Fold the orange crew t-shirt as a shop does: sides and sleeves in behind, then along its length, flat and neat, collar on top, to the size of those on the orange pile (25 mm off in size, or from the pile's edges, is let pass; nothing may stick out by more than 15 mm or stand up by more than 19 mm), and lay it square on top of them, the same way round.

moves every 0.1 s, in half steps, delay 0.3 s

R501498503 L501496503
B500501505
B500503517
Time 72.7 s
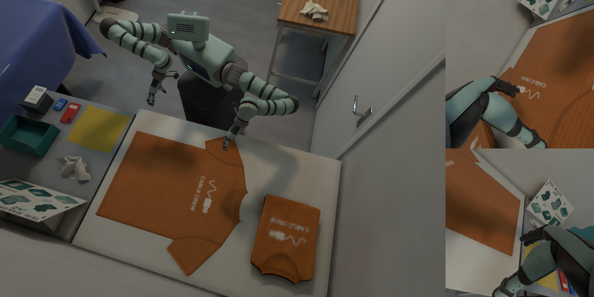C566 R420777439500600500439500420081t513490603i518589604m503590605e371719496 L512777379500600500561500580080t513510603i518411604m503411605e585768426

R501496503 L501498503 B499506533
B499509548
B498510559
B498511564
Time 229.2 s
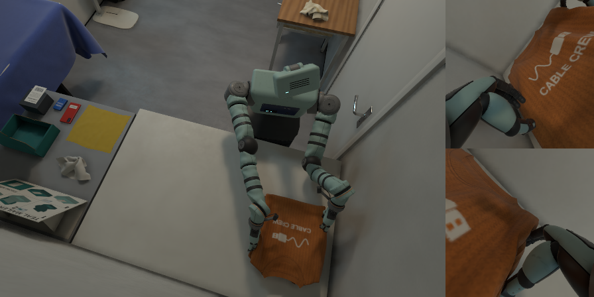C566 R539817273504600499472500404081t513490603i518589604m503590605e532770370 L614796290507600501528497596030t513482604i518439606m503439605e614803362

hold
Ri501501499
hold
hold
Ri501503499
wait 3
Ri501502499 L504498486496500495500t500502500i500499499m500498500
L508500470494500490500t500508500i500493499m500493500
L513504466495500488500t500513500i500488500m500487500
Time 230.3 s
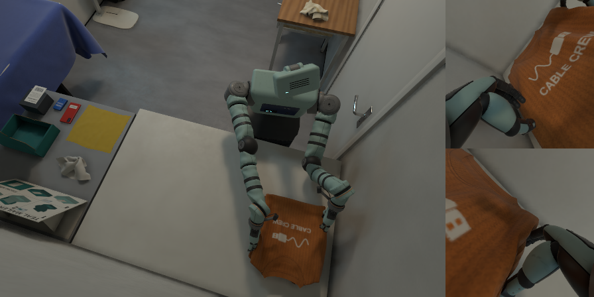C566 R539817273504600499472500404081t513490603i518589604m503590605e531770370 L614796290507600501528497596030t513482604i518439606m503439605e614803362

L513504466494500487500t500517500i500483500m500484500
L513502466494500487500t500518500i500482500m500482500
L511502465493500489500t500517499i500485500m500483500
Ri500503499 L511502465493500489500t500512499
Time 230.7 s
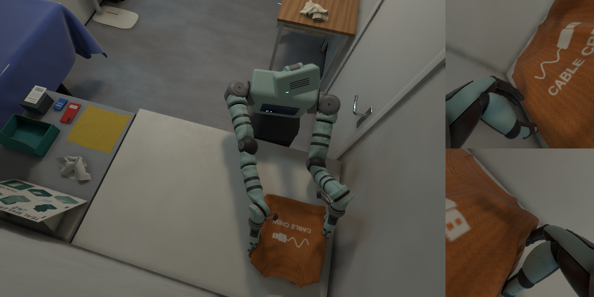C566 R539817273504600499472500404081t513490603i518589604m503590605e532770370 L616797283515599498528498596047t513490604i518430605m503430605e619802360

L513504466494500487500i500495499
L512508470494502487500
L511512472494502490500
L510516471496500491500
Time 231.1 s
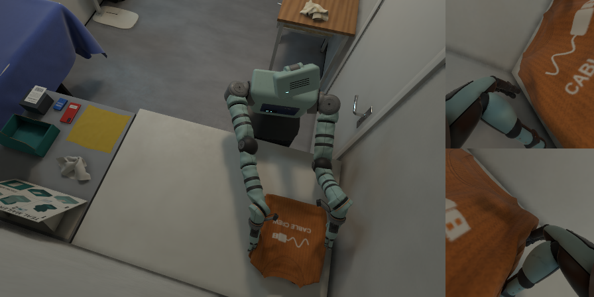C566 R539817273504600499472500404081t513490603i518589604m503590605e532770370 L618798276523597494527499596080t513508604i518413605m503412605e624798358

L511516472494500490500
L510518474494500490500
Ri500499500 L509516475496500491500
L505508487
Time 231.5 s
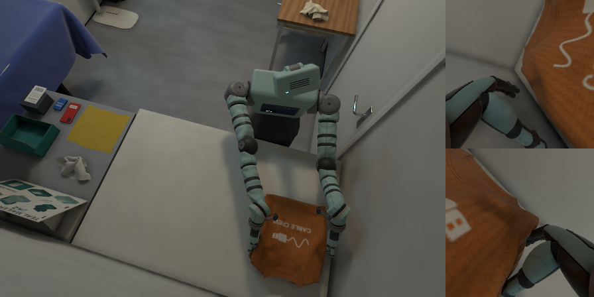C566 R539817273504600499472500404081t513490603i518591604m503590605e532770370 L621802267532594491528499596080t512510603i518411604m503411605e628795356

hold
hold
hold
hold
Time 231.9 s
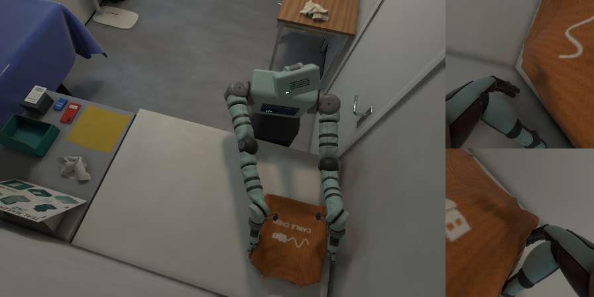C566 R539817273504600499472500404081t513490603i518590604m503590605e532770370 L623805263537592489528500596080t512510603i518411604m503411605e630792355

hold
Ri501499501 L499496506
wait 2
L500494504
Ri500499500
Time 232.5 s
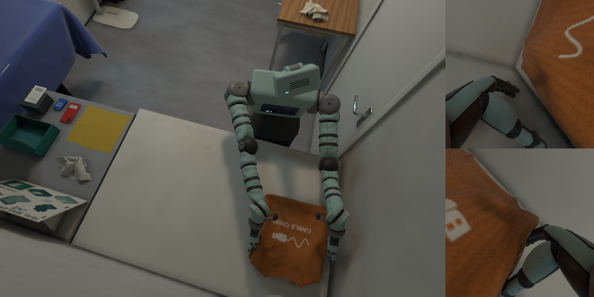C566 R539817273504600499472500404081t513490603i518590604m503590605e532770370 L623805263537592489528500596080t512510603i518411604m503411605e630793355

hold
Ri500499500
hold
hold
hold
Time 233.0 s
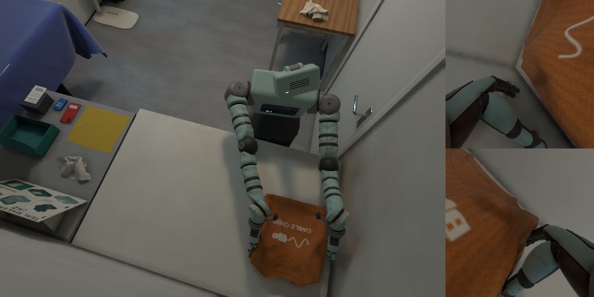C566 R539817273504600499472500404081t513490603i518589604m503590605e532770370 L623805263537592489528500596080t512510603i518411604m503411605e630793355

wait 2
Ri500499500
Ri500498500
Ri500497501
Ri500496501
Ri500495501
Ri500494501
Ri500495501
Ri500495502
Ri500496501
Ri500496501
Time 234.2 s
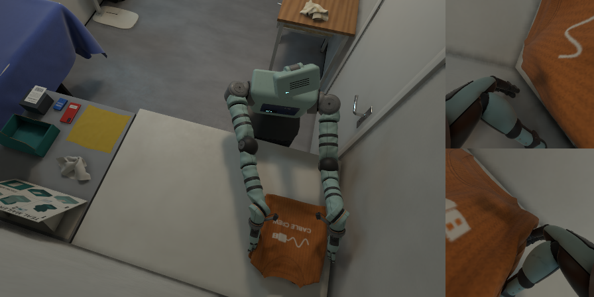C566 R539817273504600499472500404081t513490603i518584605m503590605e532770370 L623805263537592489528500596080t512510603i518411604m503411605e630793355

Ri500496501
hold
hold
Ri500499500
hold
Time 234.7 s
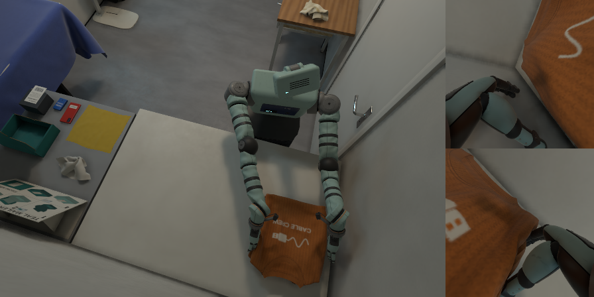C566 R539817273504600499472500404081t513490603i517579606m503590605e532770370 L623805263537592489528500596080t512510603i518411604m503411605e630793355

Ri500501499
hold
Ri501502500
hold
Ri501500500
Ri501500500
hold
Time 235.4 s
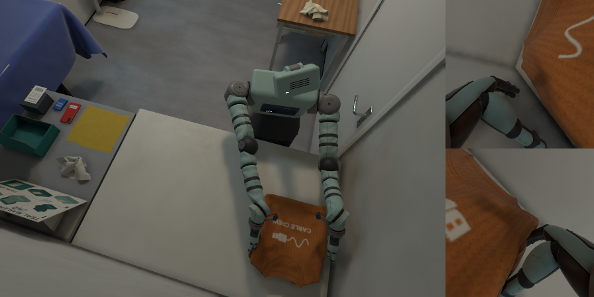C566 R539817273504600499472500404081t513490603i517579606m503590605e532770370 L623805263537592489528500596080t512510603i518411604m503411605e630793355

Ri500501500
hold
hold
Ri500501499
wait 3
Ri501499501
Ri501498501
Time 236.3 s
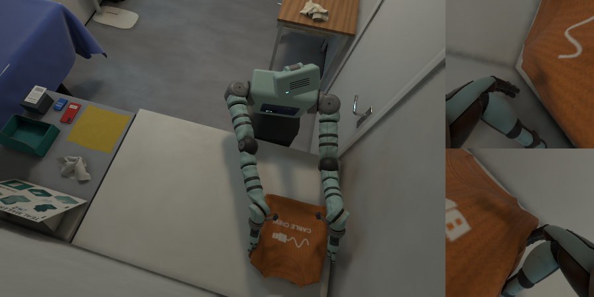C566 R539817273504600499472500404081t513490603i517580606m503590605e532770370 L623805263537592489528500596080t512510603i518411604m503411605e630793355

hold
Ri500499500 L498500503
L499506502
L502508501
L503508502
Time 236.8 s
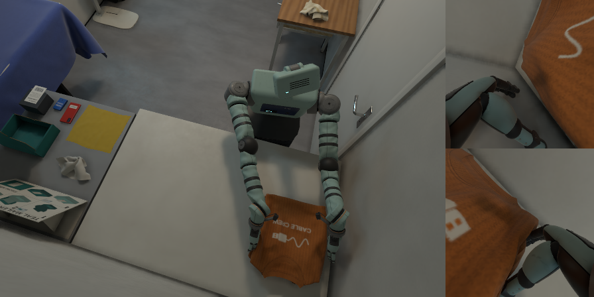C566 R539817273504600499472500404081t513490603i518579606m503590605e532770370 L623805263537592489528500596080t512510603i518411604m503411605e630793355

L501506503
L499506502
L501508503
L501508503
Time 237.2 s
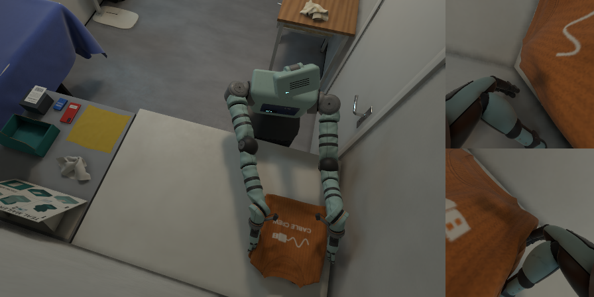C566 R539817273504600499472500404081t513490603i517579606m503590605e532770370 L624807262537592489528500596080t512510603i518411604m503411605e630794355

L501508503
L501508503
L499506502
L498506503
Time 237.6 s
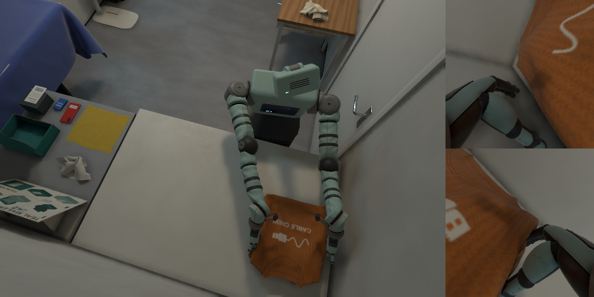C566 R539817273504600499472500404081t513490603i517579606m503590605e532770370 L624810262537592489528500596080t512510603i518411604m503411605e631794356

Ri500499500 L498506503
L498506503
L498508503
Ri500498501 L498508503
